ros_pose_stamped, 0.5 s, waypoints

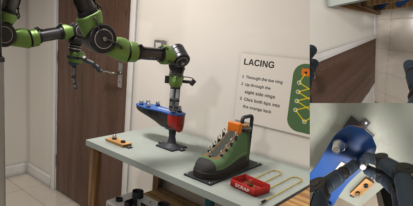R 615 -144 968, -1 1 -100, -49 -87 0, 4, tips 0 -12 144, 12 10 146, -12 9 146. L 362 264 1037, 53 8 -85, -84 -13 -53, 126, tips 0 75 145, 12 -74 147, -12 -74 147. Base. Camera -214 -1496 1287, 47 86 -19, 88 -47 6
right_pose: {position: {x: 0.6146, y: -0.1444, z: 0.9678}, orientation: {x: -0.968, y: 0.252, z: 0.005, w: 0.002}}
right_gripper: {position: 0.0045}
right_thumb: {thumb_x: 0.0000, thumb_y: -0.0118, thumb_z: 0.1444}
right_index: {index_x: 0.0115, index_y: 0.0101, index_z: 0.1455}
right_middle: {middle_x: -0.0115, middle_y: 0.0095, middle_z: 0.1461}
left_pose: {position: {x: 0.3624, y: 0.2636, z: 1.0365}, orientation: {x: -0.729, y: 0.626, z: -0.181, w: 0.209}}
left_gripper: {position: 0.1261}
left_thumb: {thumb_x: 0.0000, thumb_y: 0.0752, thumb_z: 0.1454}
left_index: {index_x: 0.0115, index_y: -0.0741, index_z: 0.1465}
left_middle: {middle_x: -0.0115, middle_y: -0.0741, middle_z: 0.1465}
base: {forward: 0.0000, left: 0.0000, turn_left: 0.000}

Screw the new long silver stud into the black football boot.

right_pose: {position: {x: 0.6140, y: -0.1445, z: 0.9671}, orientation: {x: -0.954, y: 0.301, z: 0.005, w: 0.002}}
right_gripper: {position: 0.0000}
right_thumb: {thumb_x: 0.0000, thumb_y: -0.0028, thumb_z: 0.1414}
right_index: {index_x: 0.0115, index_y: 0.0041, index_z: 0.1435}
right_middle: {middle_x: -0.0115, middle_y: 0.0015, middle_z: 0.1431}
left_pose: {position: {x: 0.3623, y: 0.2634, z: 1.0366}, orientation: {x: -0.729, y: 0.626, z: -0.181, w: 0.209}}
base: {forward: -0.0001, left: -0.0002, turn_left: 0.000}
